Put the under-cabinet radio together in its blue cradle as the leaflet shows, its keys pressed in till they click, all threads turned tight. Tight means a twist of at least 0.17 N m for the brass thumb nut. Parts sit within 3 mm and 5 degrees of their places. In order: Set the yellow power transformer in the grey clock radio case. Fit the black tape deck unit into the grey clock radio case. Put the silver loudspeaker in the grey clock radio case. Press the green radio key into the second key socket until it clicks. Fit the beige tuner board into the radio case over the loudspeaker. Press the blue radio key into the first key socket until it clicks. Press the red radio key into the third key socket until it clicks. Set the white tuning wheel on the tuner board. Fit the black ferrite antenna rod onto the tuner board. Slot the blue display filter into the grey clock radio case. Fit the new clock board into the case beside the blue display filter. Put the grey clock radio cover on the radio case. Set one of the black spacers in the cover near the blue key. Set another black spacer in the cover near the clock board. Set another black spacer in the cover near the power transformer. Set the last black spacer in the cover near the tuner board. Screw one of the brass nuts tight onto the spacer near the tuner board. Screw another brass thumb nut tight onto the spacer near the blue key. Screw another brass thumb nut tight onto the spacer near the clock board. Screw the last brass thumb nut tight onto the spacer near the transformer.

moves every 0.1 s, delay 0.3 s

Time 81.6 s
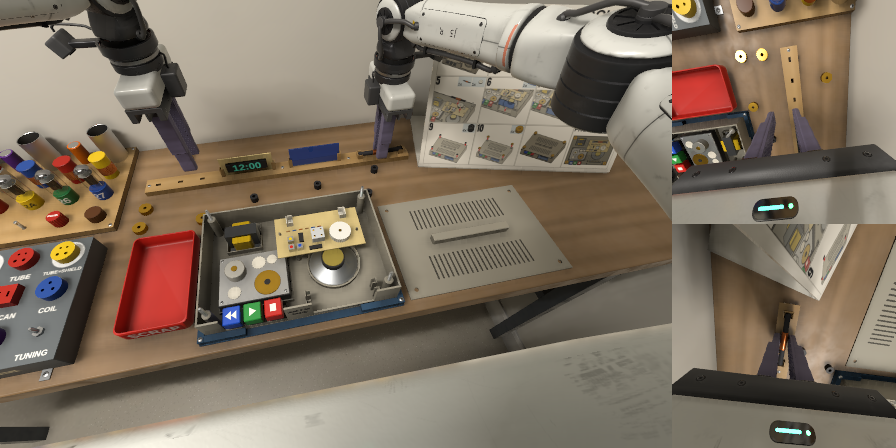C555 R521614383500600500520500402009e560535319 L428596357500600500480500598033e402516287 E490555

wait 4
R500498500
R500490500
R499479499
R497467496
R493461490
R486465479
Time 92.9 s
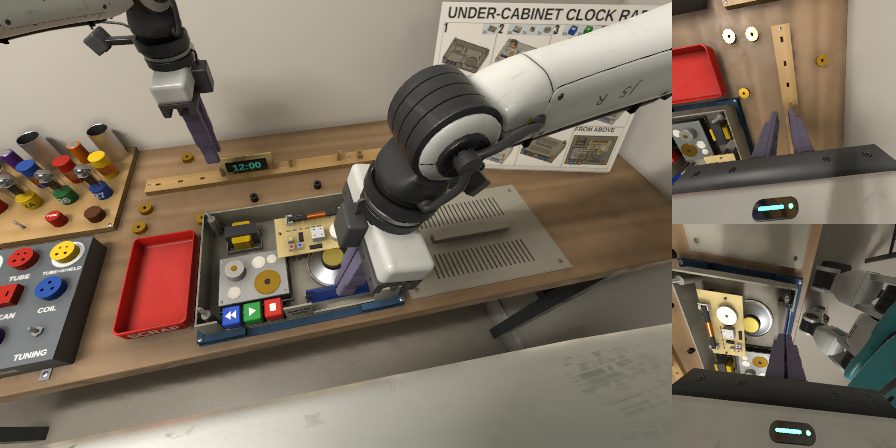C555 R499599295477597495520500402002e587519312 L438598362500600500480500598020e413520293 E490555

L508501505
L503501502
hold
hold
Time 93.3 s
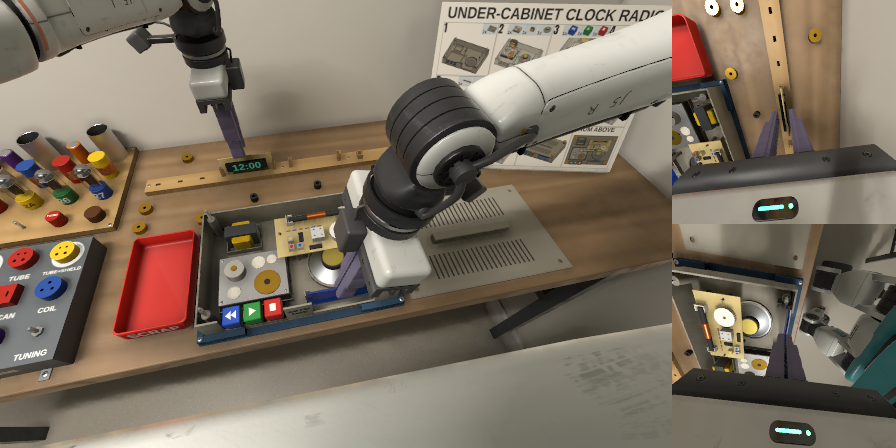C555 R499601295476597495520500402002e587520312 L448599368500600500480500598020e426525297 E490555

hold
R500506500 L500505500
R500512500 L500510499
R500514500 L500513499
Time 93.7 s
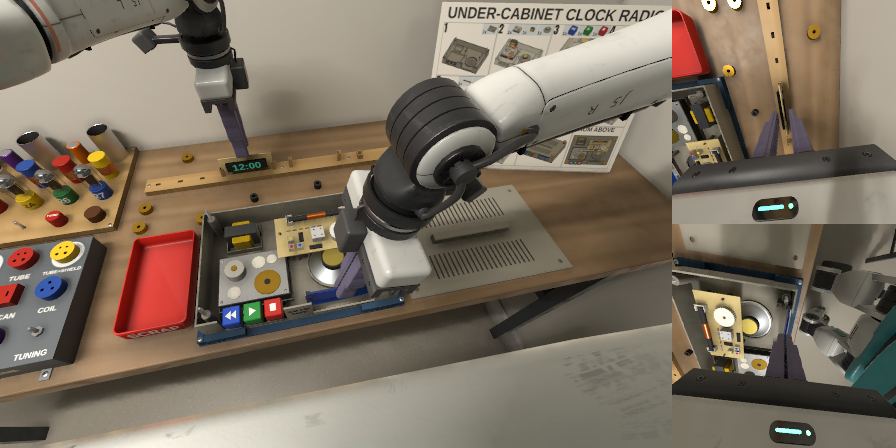C555 R499601295476597495520500402002e587520312 L449600368500600500480500598020e426525297 E490555

R500513500 L500511500
R500508500 L500507500
hold
hold
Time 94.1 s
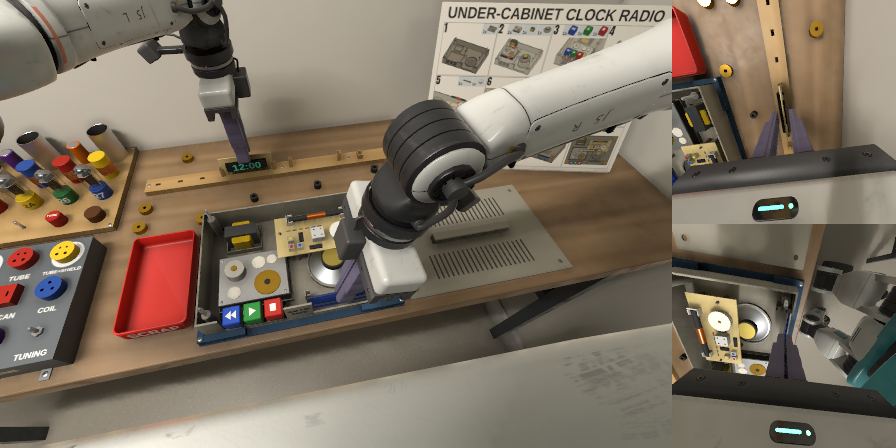C555 R499606295477597495520500402002e586523312 L449604368500600500480500598020e425526297 E490555

R500501500500500500510 L500500500500499500480
R500501500500500500508
hold
R500500500
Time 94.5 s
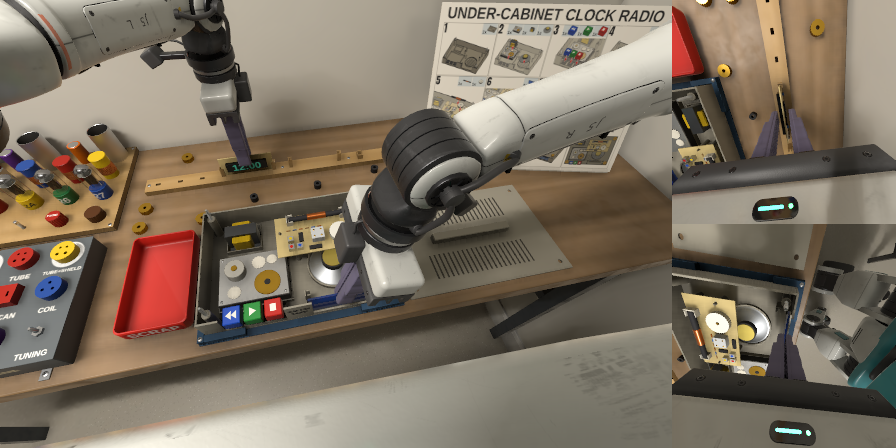C555 R499607295476597495520500402002e586524313 L449605368500600500479500598020e425527297 E490555

hold
hold
L500500500
hold
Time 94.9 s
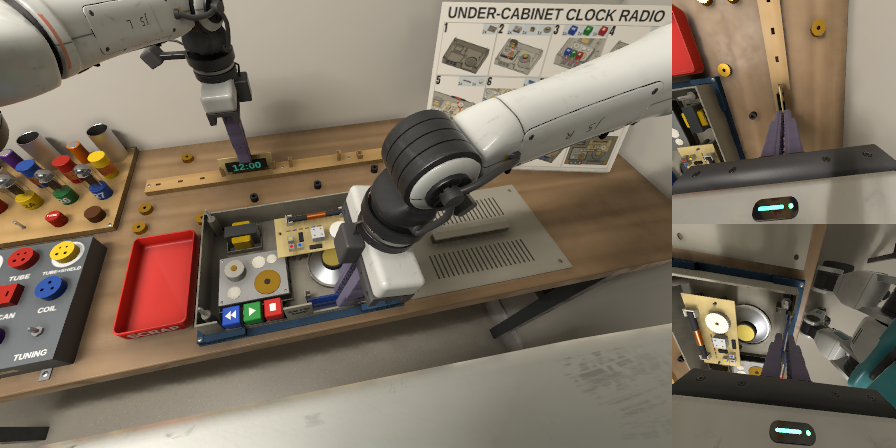C555 R499607295476597495520500402010e586524313 L449605368500600500479500598001e425527297 E490555

hold
hold
R500498500
R500490500e501490498
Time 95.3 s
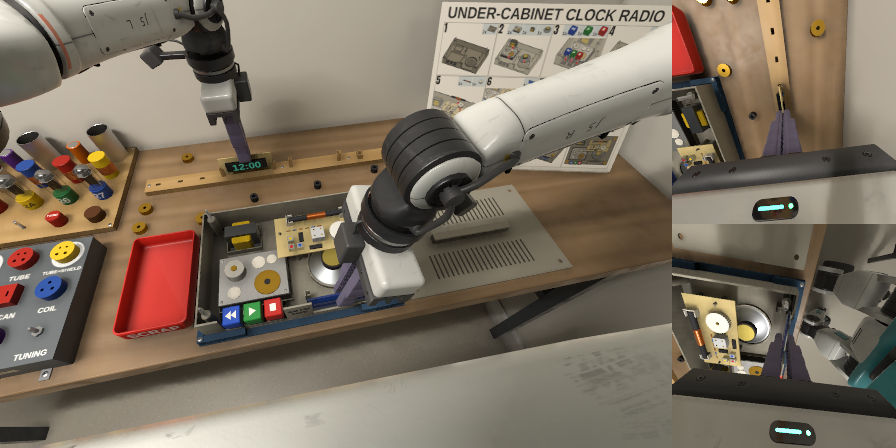C555 R499607295476597495520500402010e586524313 L449605368500600500479500598001e425527297 E490555

R502479501500500500529 L500498500
R507468504500500499500 L500489500
R514463508500500498500 L502478498
R527474515500500497500 L508472489e492475495
R539490522501500496500 L516471478
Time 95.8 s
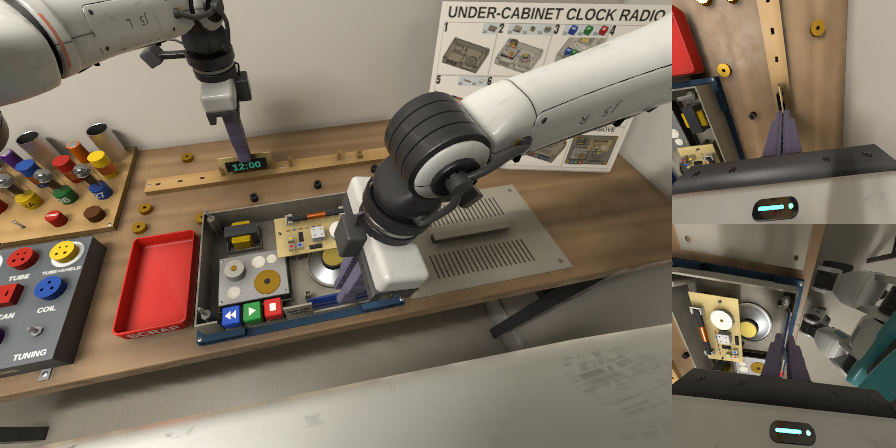C555 R499602295476597495520500402010e587520312 L449605368500600500479500598001e425527297 E490555

R544504525501500495500 L523480468
R544512525501500494500 L529491459
R544516525501500494500e524509482 L531496456
R545516525501500494500 L531495456
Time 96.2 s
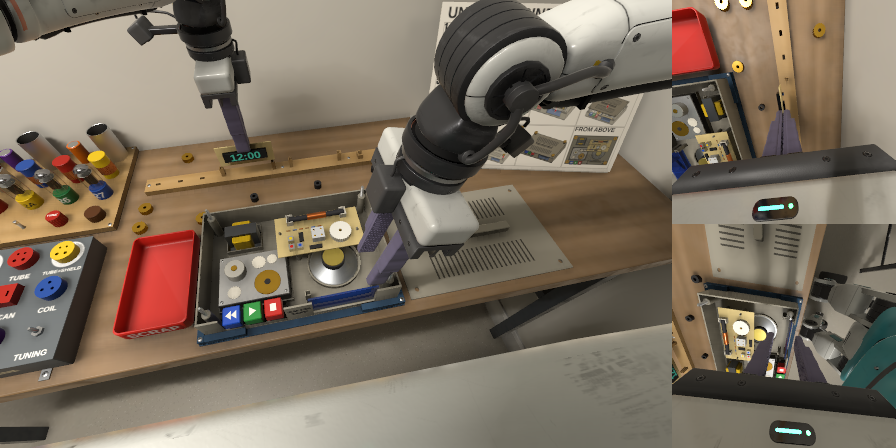C555 R510591301480598496520500402039e599517305 L452594363499600501479499598001e422518295 E490555

R545516525501500494500 L532495456
R544516526502500494500 L532496456
R542515525502500495500 L531496456e505484494
R541515523501500495500 L531496456499501499500e509483495
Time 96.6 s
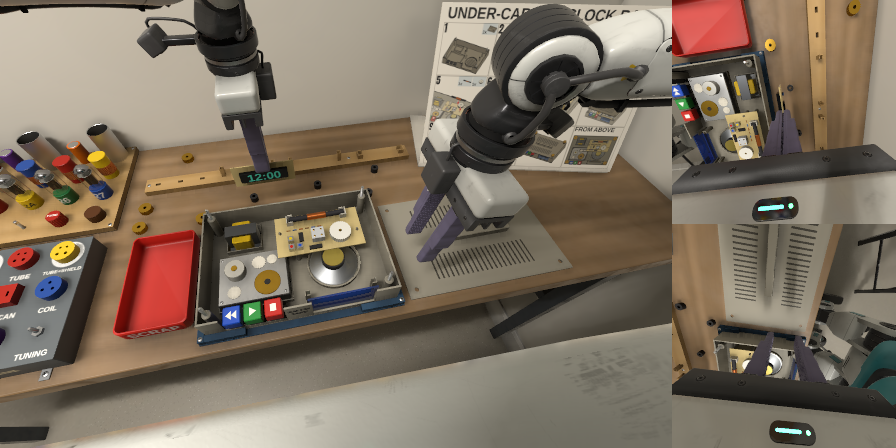C555 R530597313488599497520500402039e610522296 L466591345499600501479499598001e416508290 E490555

R537513520501500495500 L532496456
R530511517501500496500 L532496457
R520512512501500497500 L531496457
R511512507 L529497459
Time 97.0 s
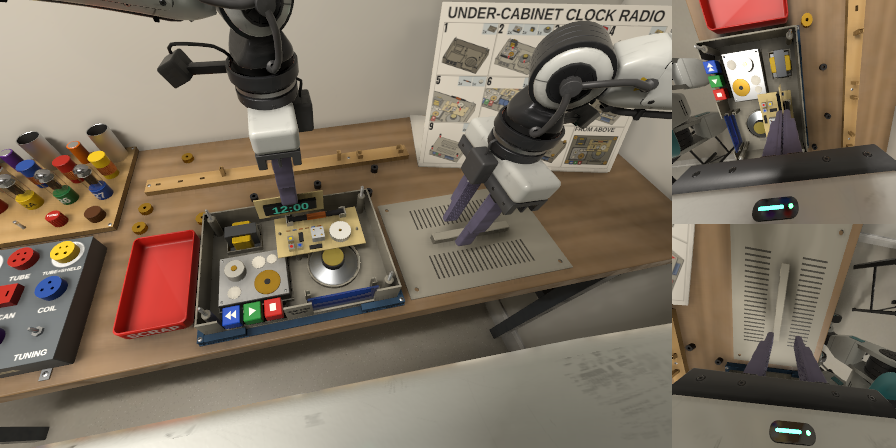C555 R551605325496600499520499402039e618527288 L481589322500600501480499598001e419499287 E490555

R504508503 L524504466
R501504501 L517512475
R500502500 L509517487
L503518496e508504503
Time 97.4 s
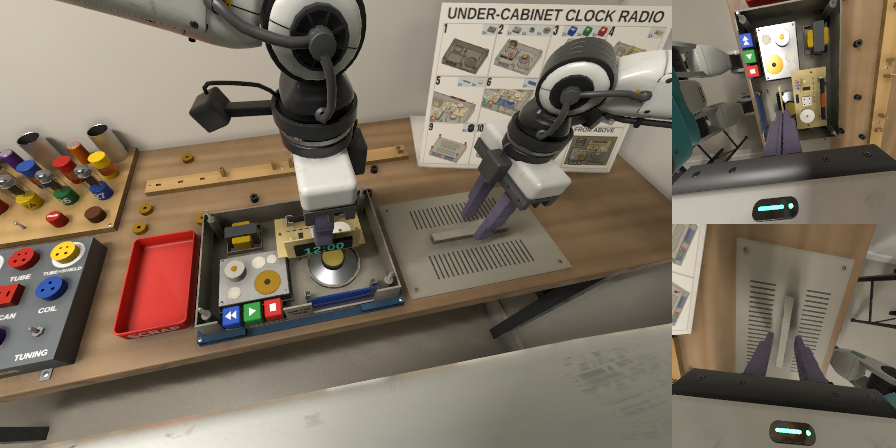C555 R559610329500600499521499402039e619529287 L495588304500600501480499598001e427494286 E490555

L501512500e505502501
L500505500500500500500e501502501
L499502501
hold
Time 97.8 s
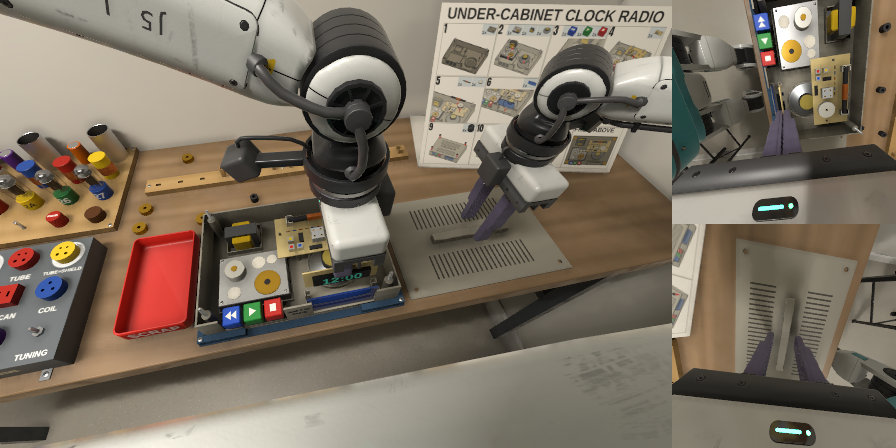C555 R559611329500600500520500402039e620529287 L498595299500600500480500598001e431496287 E490555

L500500500
hold
hold
hold
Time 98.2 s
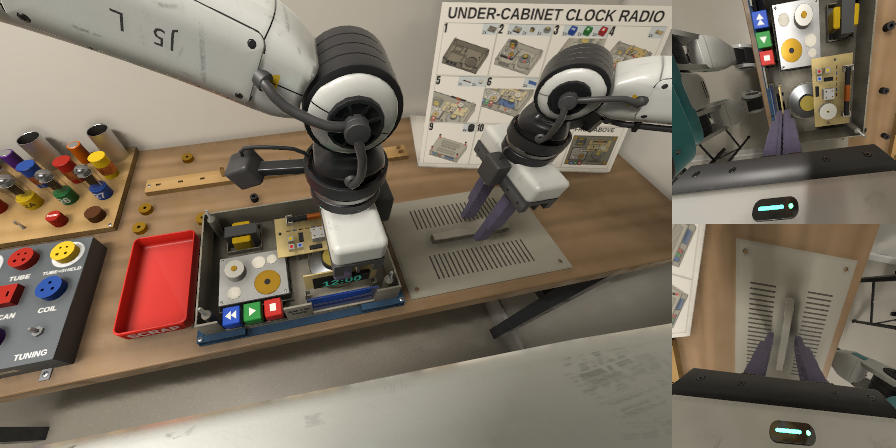C555 R559611329500600500520500402039e620529287 L498596299500600500480500598001e431496288 E490555

R500505499 L500504500
R499511499 L500507499
R499513499 L500508499
R500511500501501500462e498499502 L500507500
R501507500e499498501 L500507500
R500502500500500500500 L500506500
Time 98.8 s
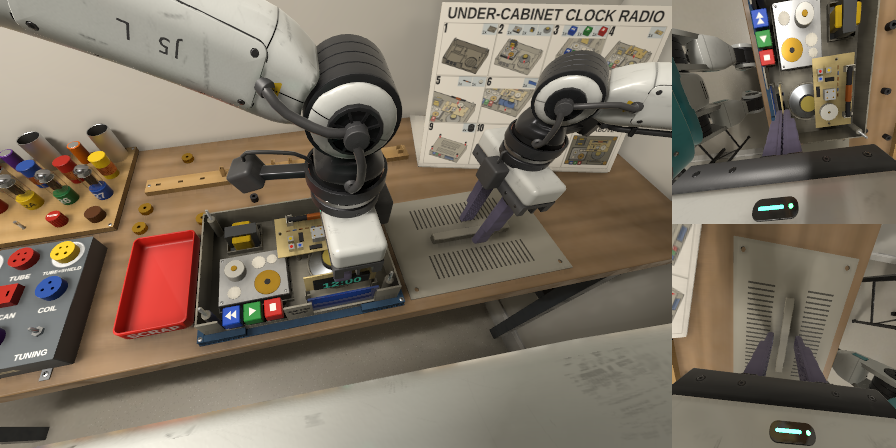C555 R559613329500600500520500402039e619530287 L498597299500600500480500598001e431497288 E490555

R500500500
L500501500
hold
hold
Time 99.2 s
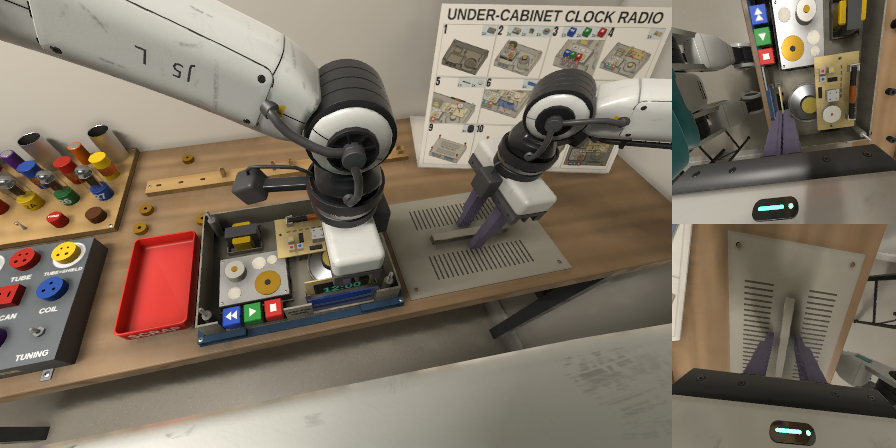C555 R559617329500600500520500402022e619530288 L498601299500600500480500598001e432498289 E490555

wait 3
L500505500
L500511500
L500513500
L500512500500500500510
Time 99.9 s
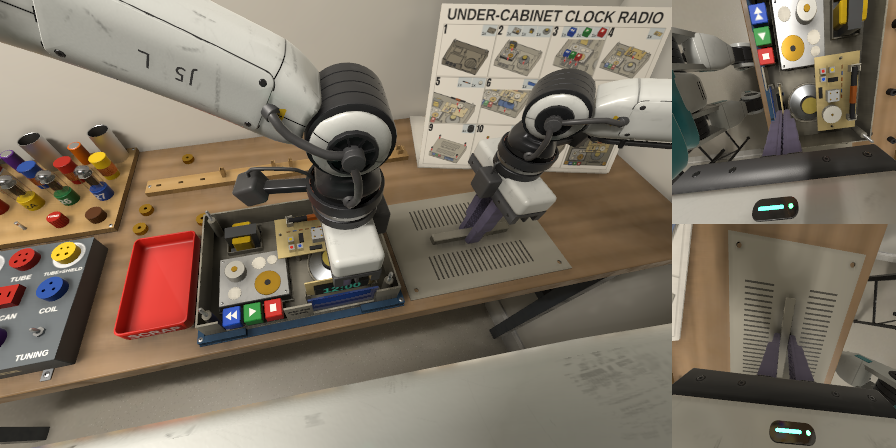C555 R559617329500600500520500402016e619530288 L498602299500600500480500598001e433499289 E490555

L500507500500500500508
hold
L500500500
hold
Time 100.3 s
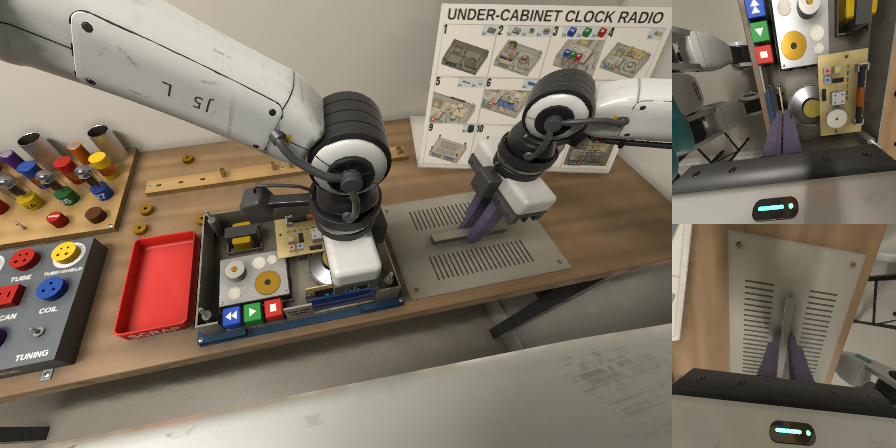C555 R559617329500600500520500402016e619530288 L498607299500600500480500598002e434501291 E490555

hold
hold
hold
R500498500 L500498500
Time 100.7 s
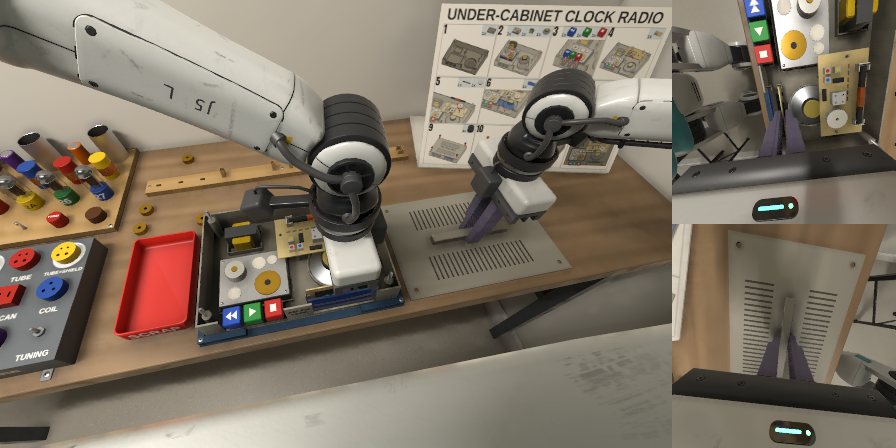C555 R559617329500600500520500402016e619530288 L498607299500600500480500598008e434501291 E490555

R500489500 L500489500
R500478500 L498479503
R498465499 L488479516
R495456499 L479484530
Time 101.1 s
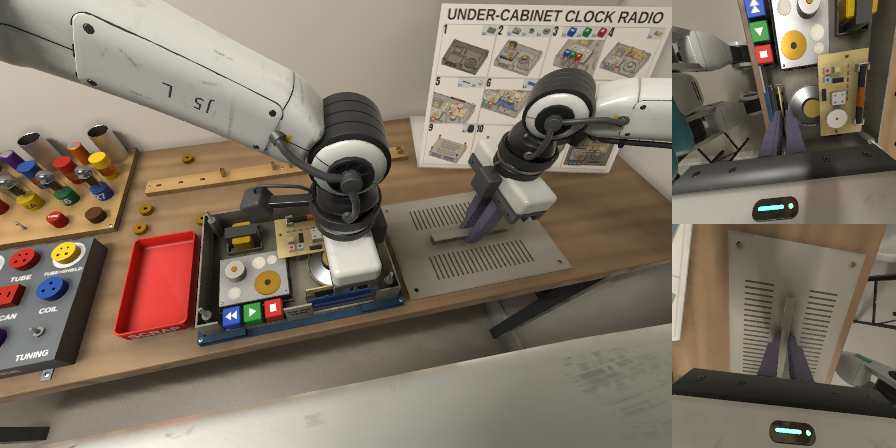C555 R559616329500600500520500402016e619530288 L498606299500600500480500598008e434501290 E490555

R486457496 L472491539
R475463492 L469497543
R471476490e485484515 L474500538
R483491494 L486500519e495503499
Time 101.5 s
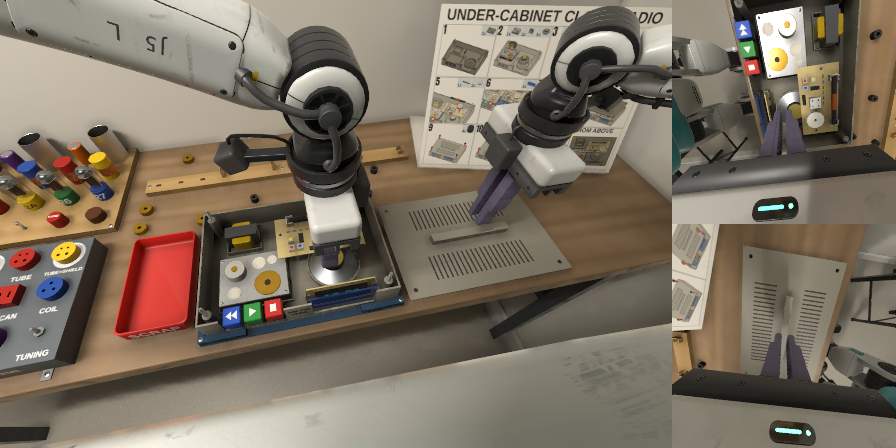C555 R556598328500600501520501402000e619525287 L490597311500600500480500598008e424500289 E490555

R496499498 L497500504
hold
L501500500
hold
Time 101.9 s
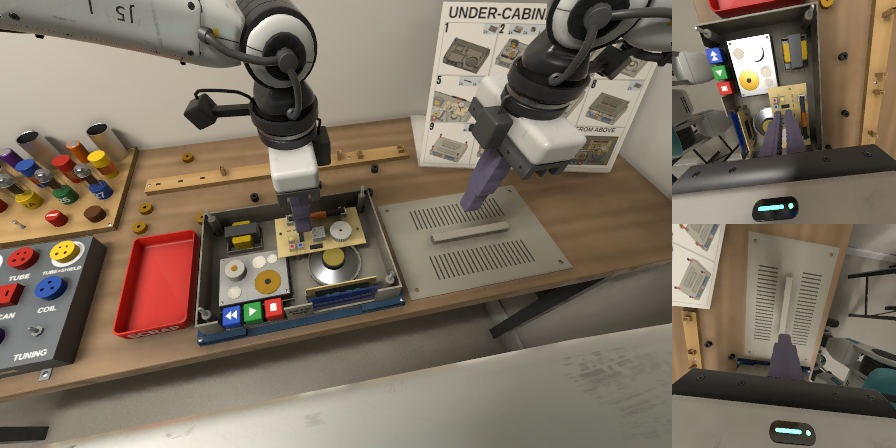C555 R548591325500600500520500402000e615520291 L483597320500600500480501598008e420502289 E490555

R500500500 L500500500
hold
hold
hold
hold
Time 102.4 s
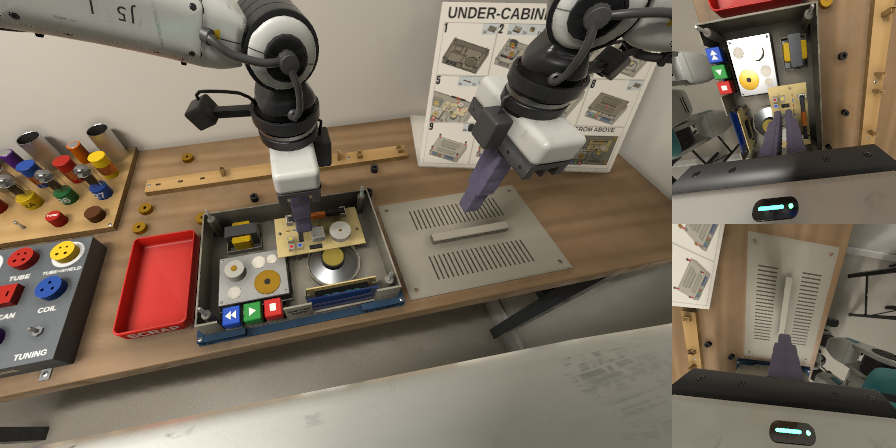C555 R548591325500600500520500402000e615521291 L483597320500600500480500598008e421502289 E490555

R505507502500500500538 L492500507
R512515504 L484500516
R517523506 L475500525
R520528506 L468500531
R517529505 L465500534
R512526504 L464499536
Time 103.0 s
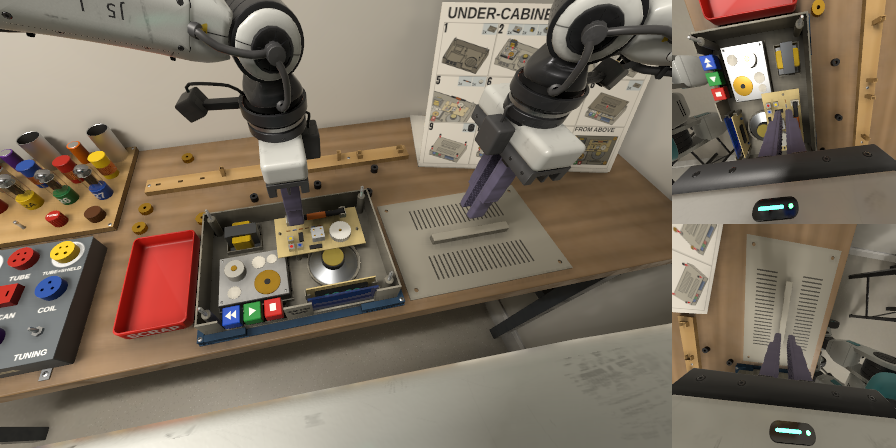C555 R552595326500600500520500402023e616522290 L478597325500600500480500598008e418503289 E490555

R506520502 L464499536
R502515501 L465499534
R501509500 L469500529
L475500525
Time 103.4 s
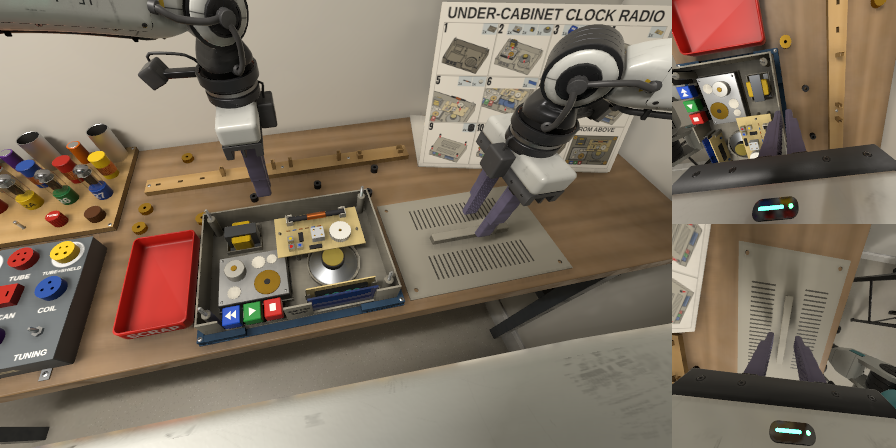C555 R558608329500600500520500402038e619528287 L461596343500600500480500598008e411510289 E490555

R500501500 L481499519
L487500514
L492500508
L497500504
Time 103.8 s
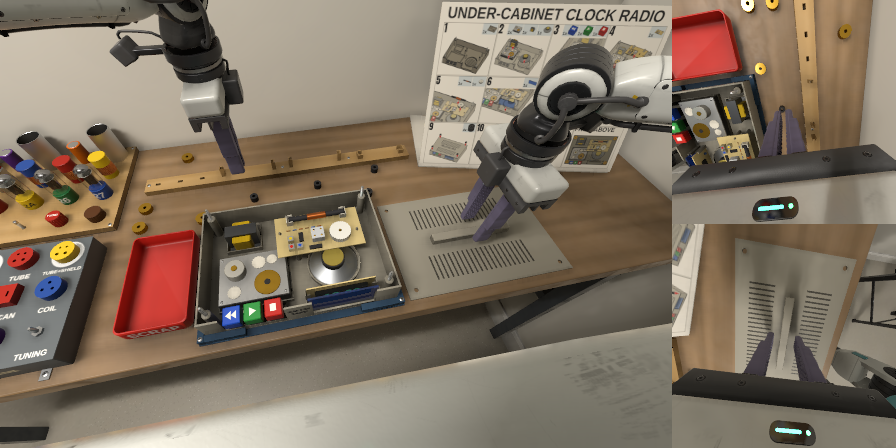C555 R559610329500600500520500402038e619529287 L450596353500600500480501598008e411513290 E490555

hold
hold
hold
R500505500
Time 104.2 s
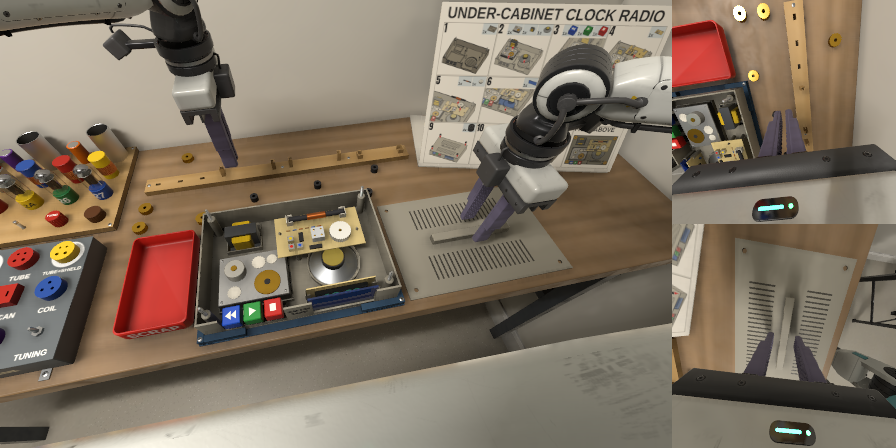C555 R559611329500600500520500402038e619529287 L447596356500600500480500598008e411515291 E490555

R501511500
R501513500
R500511500
R499506499
R500502500
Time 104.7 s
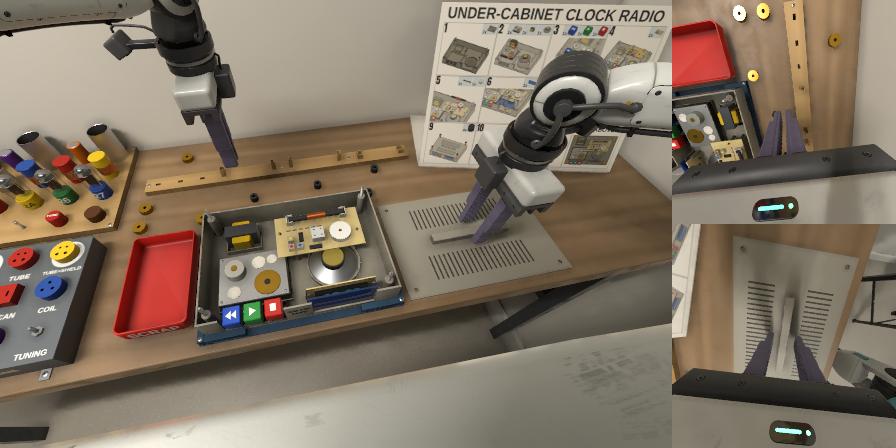C555 R559614329500600500520500402038e619530287 L447596356500600500480500598008e411515291 E490555

hold
R500500500500499500462
hold
R500500500500500500500
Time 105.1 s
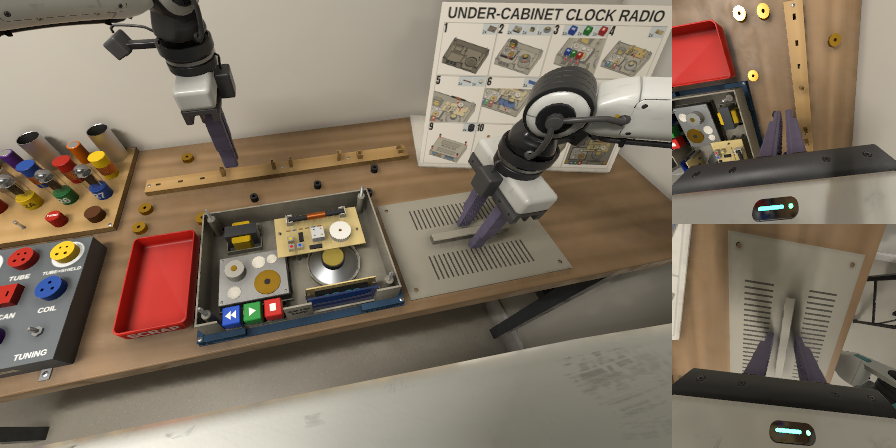C555 R559616329500600500520500402038e619531288 L447596356500600500480500598008e411515291 E490555

hold
hold
hold
hold
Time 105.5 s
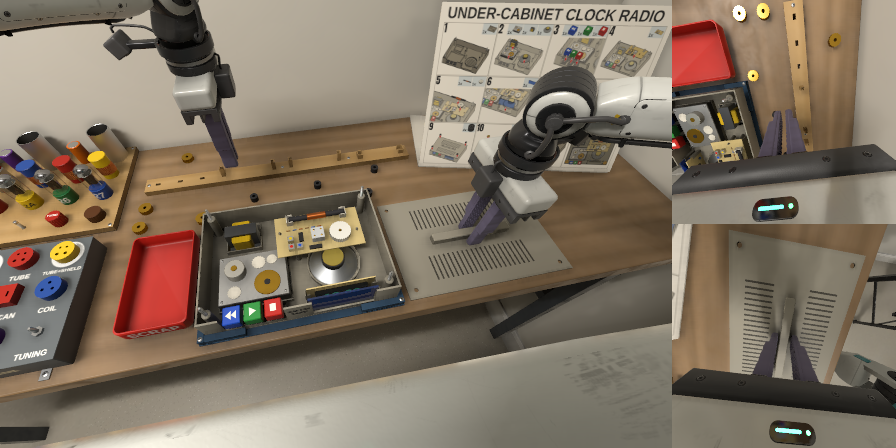C555 R559616329500600500521500402016e619531288 L447596356500600500480500598008e411515291 E490555

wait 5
R500498500
R500490500e500493499
R499478500 Le502497500
R498465500
R496456499
R486456495
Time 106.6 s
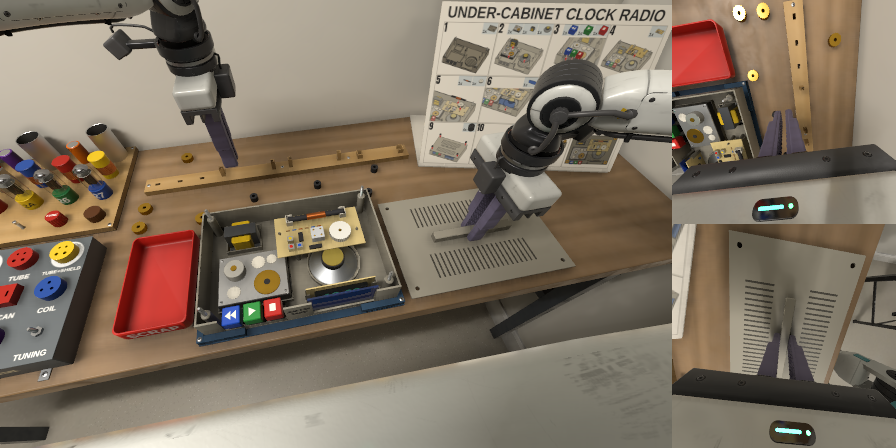C555 R559611328500600500520500402016e619528287 L447596356500600500480500598008e412515291 E490555

R475461491
R464473488
R456485486
R453495484e471484526
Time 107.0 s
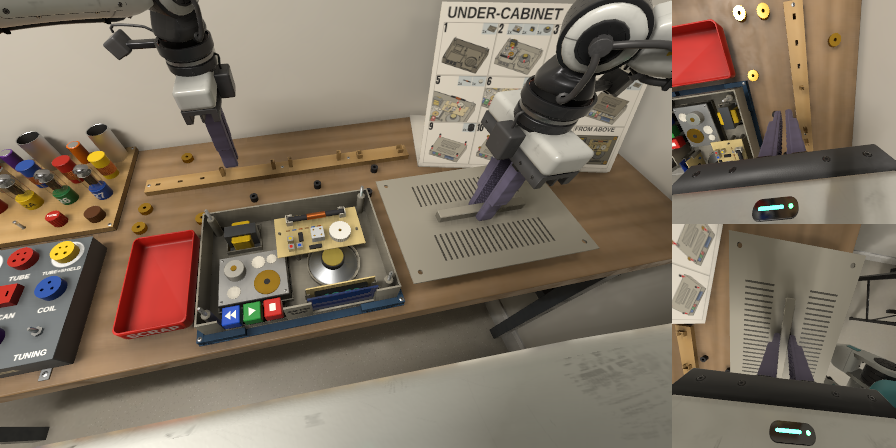C555 R553593326500600500520500402016e617523289 L447596356500600500480500598008e412514291 E490555

R452499484e467485526
R451500484e463488526
R451501484e460491525
R452501484e457490522
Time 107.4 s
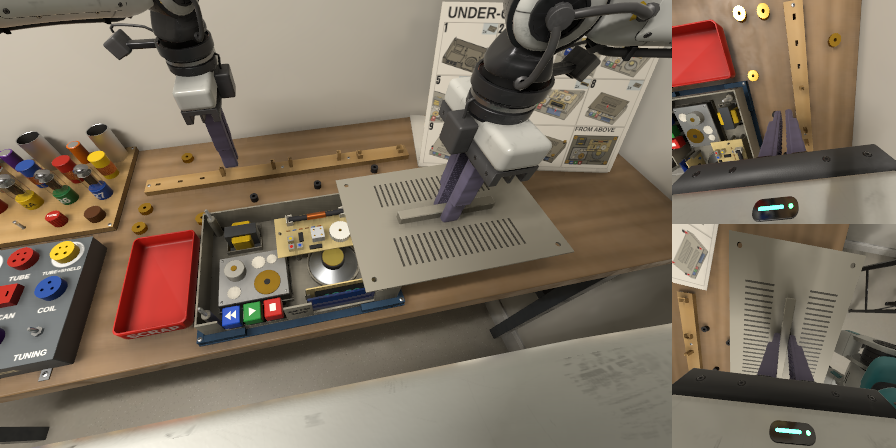C555 R535589320501600500520500402016e608517297 L447596356500600500480500598008e412514291 E490555

R452500484
R453499484
R454500485
R460500487
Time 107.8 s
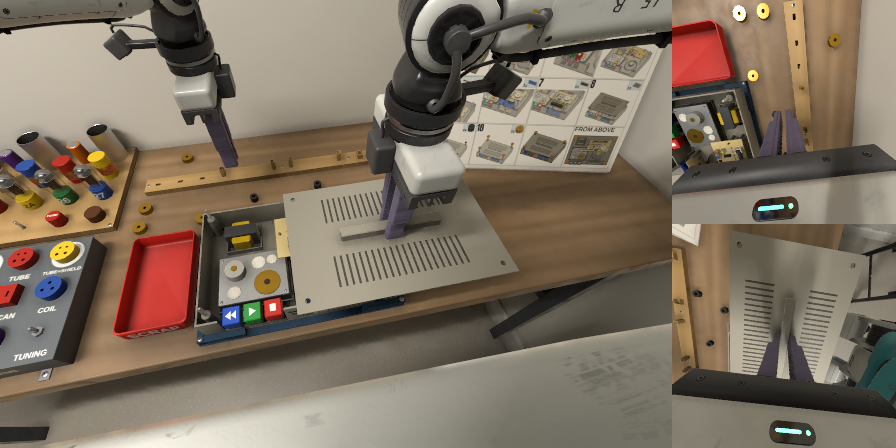C555 R514590313501600500520500402016e590512308 L447596356500600500480500598008e412514291 E490555

R468501490
R478505493
R487508496
R494506498
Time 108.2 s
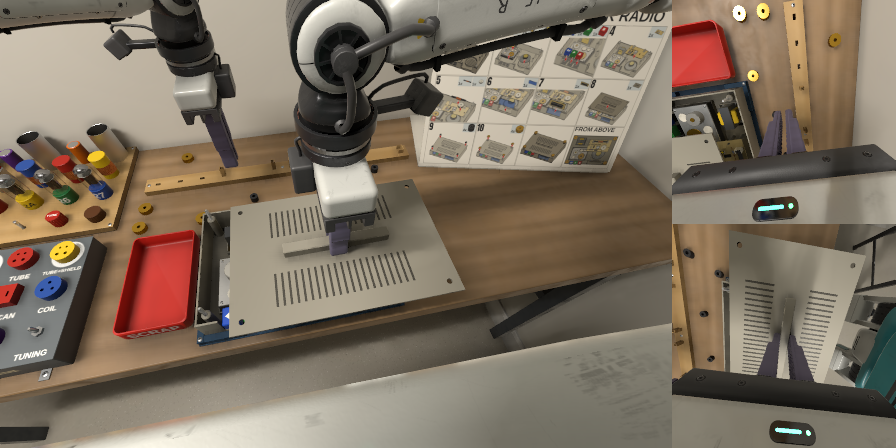C555 R495590307501600500520500402016e570510314 L447596356500600500480500598008e412514291 E490555

R499503500
hold
hold
hold
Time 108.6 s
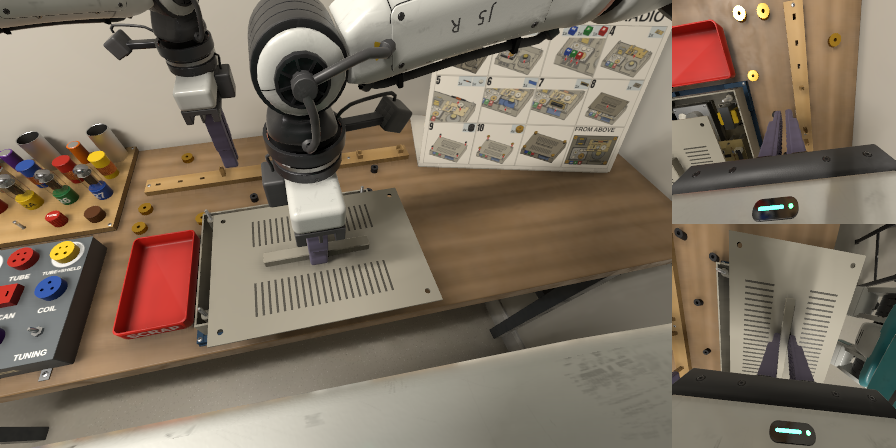C555 R489593305500600500520500402016e563512316 L447596356500600500480500598008e412514291 E490555

R493501505
R486502511
R482502514
R481502514
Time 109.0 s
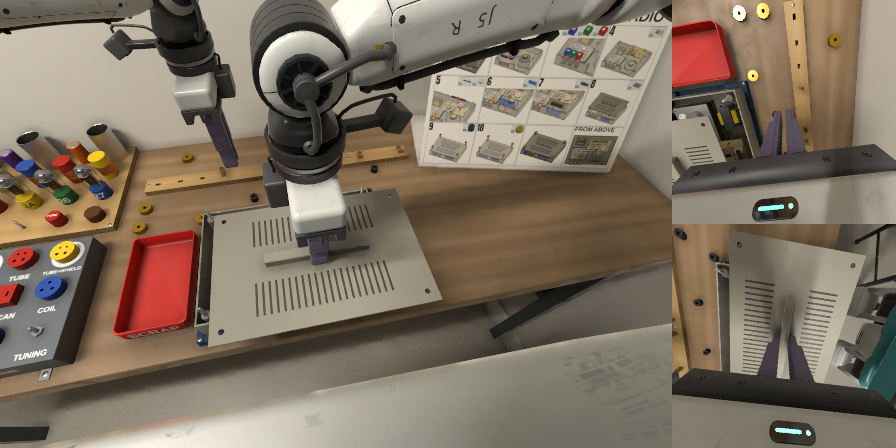C555 R489593306500600500520500402016e563512316 L447596356500600500480500598008e412514291 E490555

R484502512501500500500
R489501509
R494500506
R497500503
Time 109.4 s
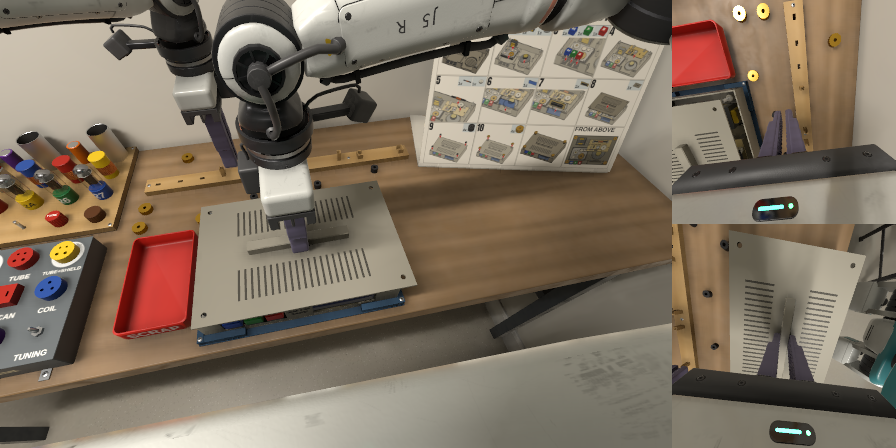C555 R481595312501600500520500402016e554514317 L447596356500600500480500598008e412514291 E490555

R499503501
R500506500
R500507499
R500506499
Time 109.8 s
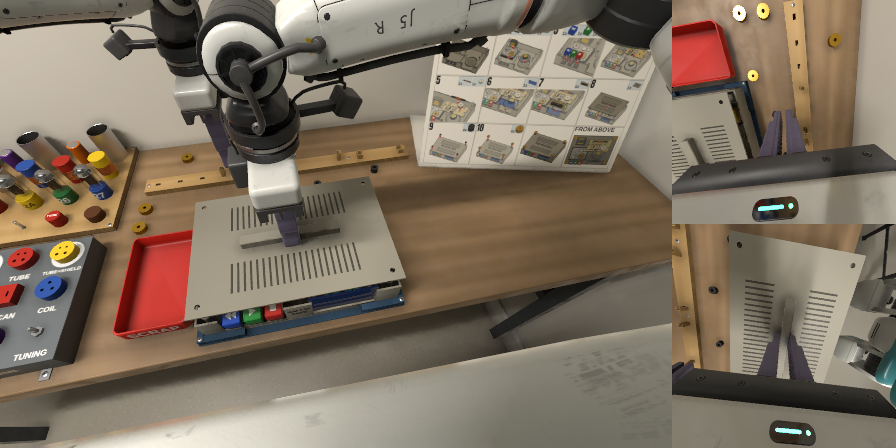C555 R479595314500600500520500402016e553515317 L447596356500600500480500598008e412514291 E490555

R500503500
hold
hold
hold
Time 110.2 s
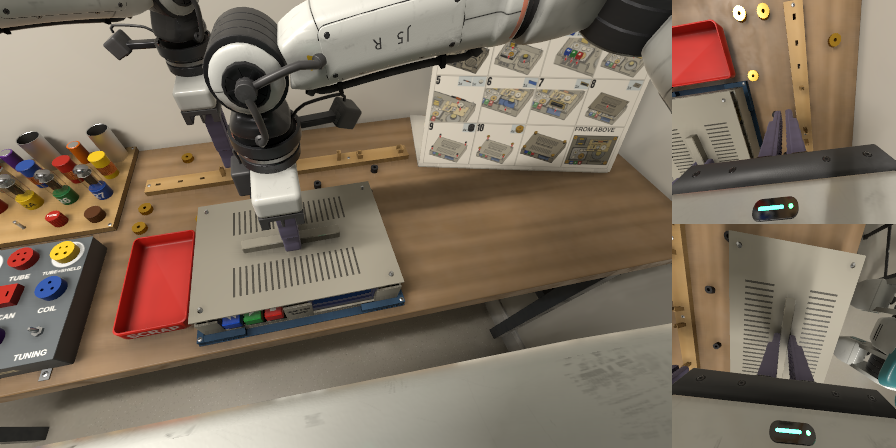C555 R479598314500600500520500402016e552516317 L447596356500600500480500598008e412514291 E490555

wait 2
R500503500
R500507500e498501500
R500509500e498501500
R500509500500500500511
hold
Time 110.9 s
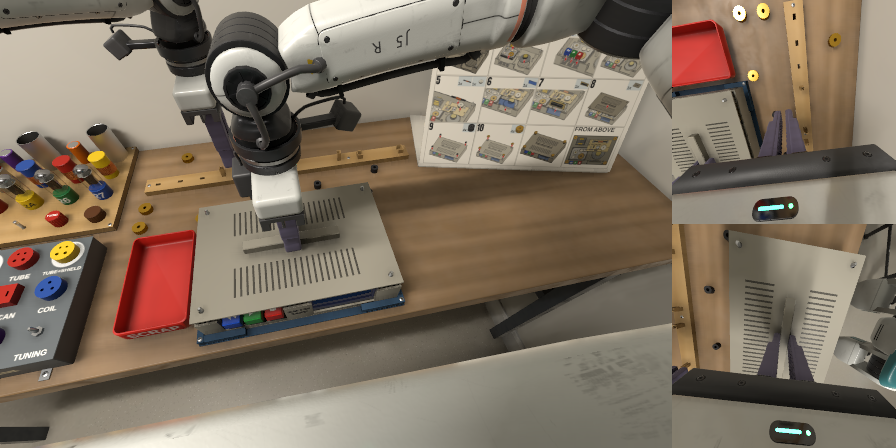C555 R479600314500600500520500402016e552517317 L447596356500600500480500598008e412514291 E490555

R500501500
hold
hold
hold
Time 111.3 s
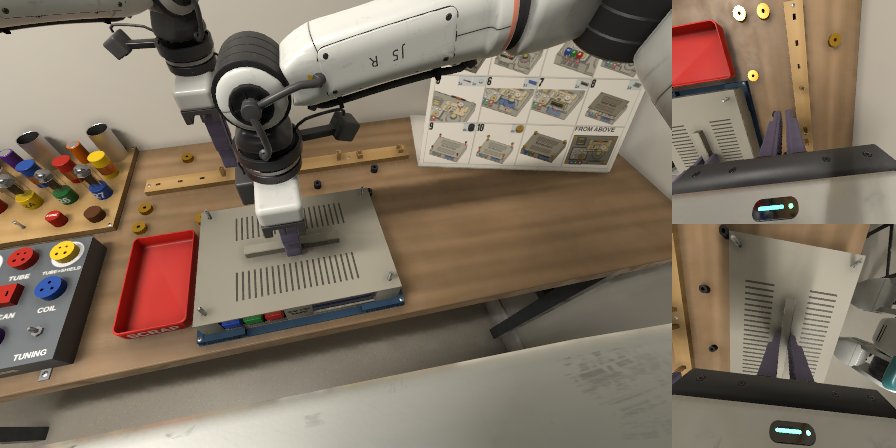C555 R479602314500600500520500402027e552517317 L447596356500600500480500598008e412514291 E490555

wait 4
R500498500
R500489500
R501481502500499500504
R508480508500493500500
R514483516500488500500
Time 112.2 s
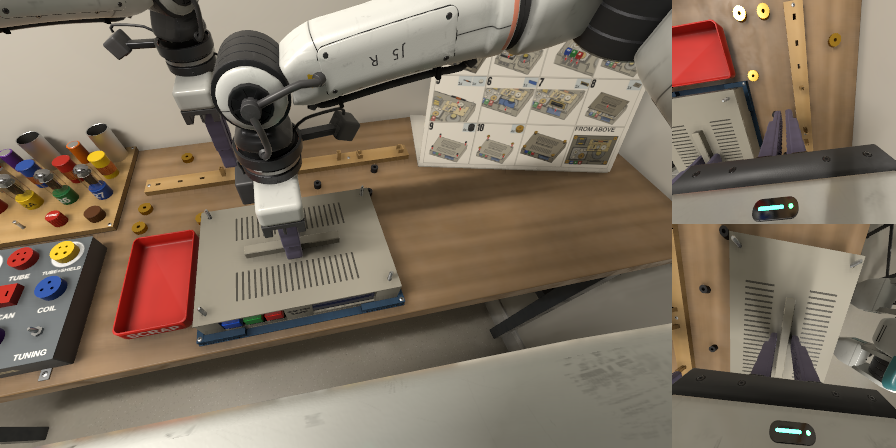C555 R479600314500600500520500402027e552516317 L447596356500600500480500598008e412514291 E490555

R518491521499484500500 L500500500
R519497523499482500500
R520500524500482500500
R520500524501482500500
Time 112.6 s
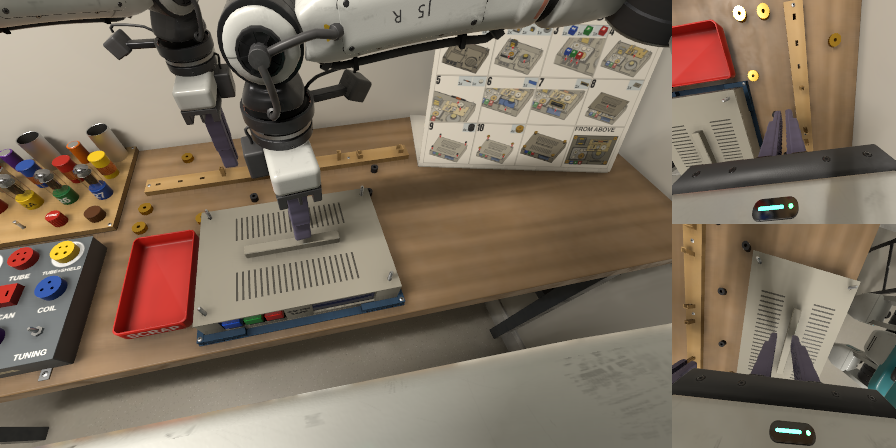C555 R484593320500600500536500407031e558515317 L447596356500600500480500598008e412514291 E490555

R521501524500482499500
R521501524500482499500
R520500524500482500500
R519500524500482500500 L501501499500500500522
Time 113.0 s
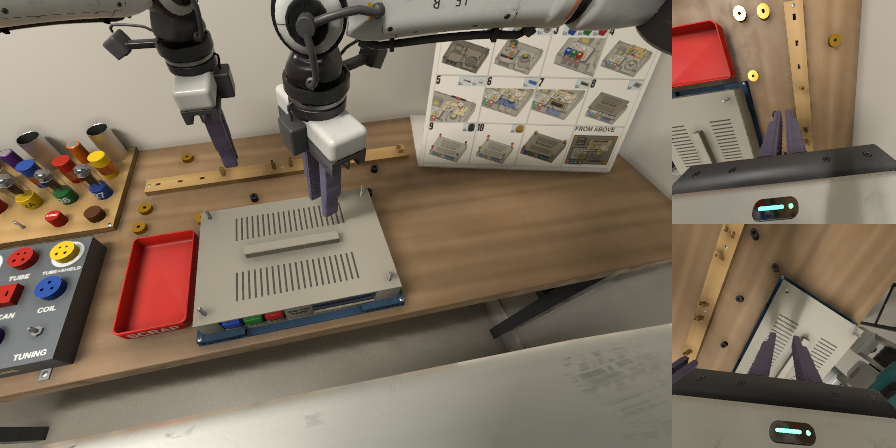C555 R493593331500600500561500420031e566517317 L447596356500600500480500598008e412514291 E490555

R520500524501482500500 L505508496
R520500524501482500500 L509517492
R520500524500482500500 L513524489
R519502523500483500500 L514527489
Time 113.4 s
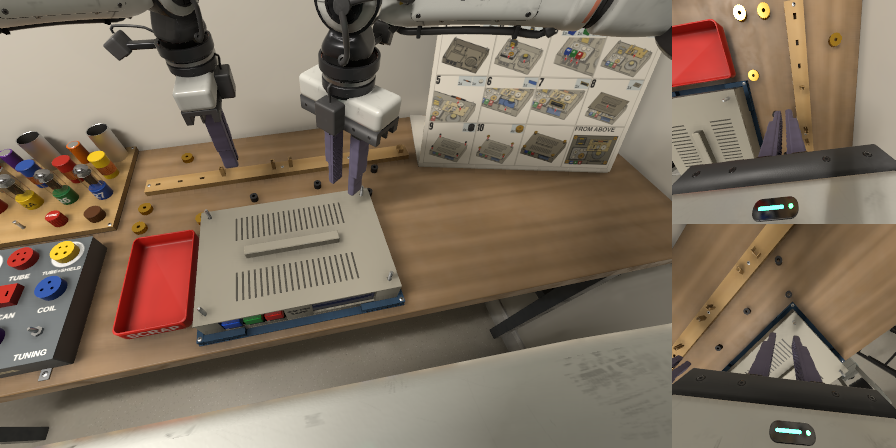C555 R502593341500600500580500440031e573520316 L448597355500600500480500598008e412515291 E490555

R517511520500485500500e506504499 L511524491
R514521516500487499500 L506518495
R507529509 L503511498
R502532503501498500500 L501505500
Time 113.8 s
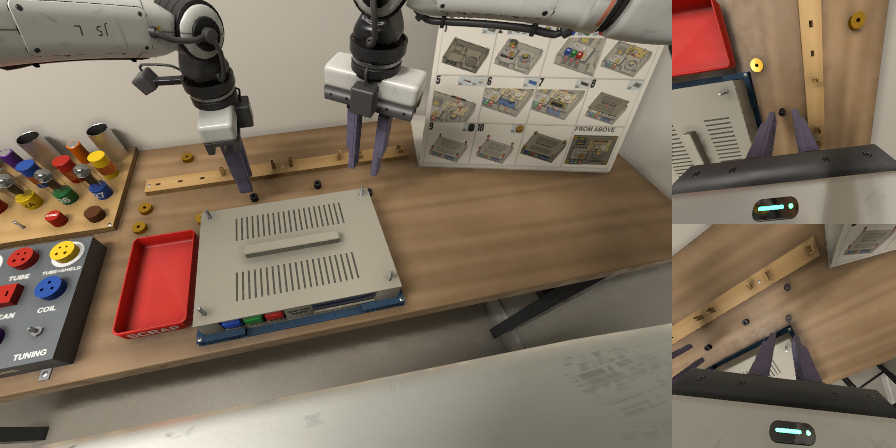C555 R511595351500600499593500462031e576522316 L453608351500600500480500598030e412518292 E490555

R500527500
R500520500
R499511500
R500505500
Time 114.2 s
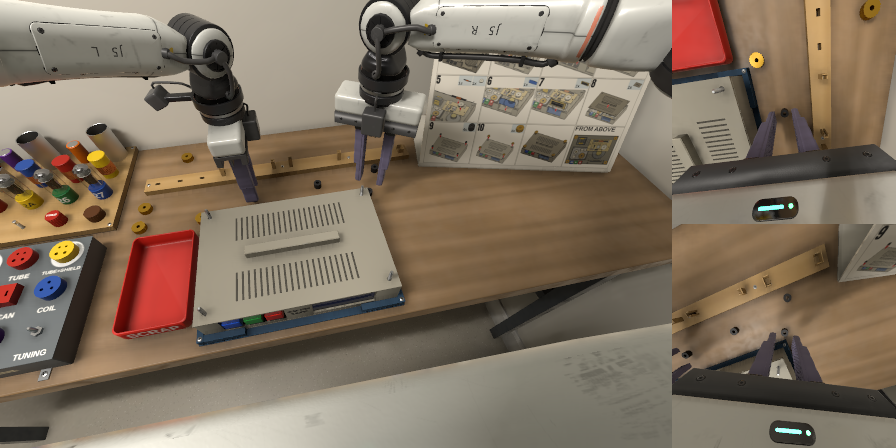C555 R513608354500600500595500469031e577528317 L454611350500600500480500598030e412519292 E490555

hold
hold
hold
R501505501 L500505500
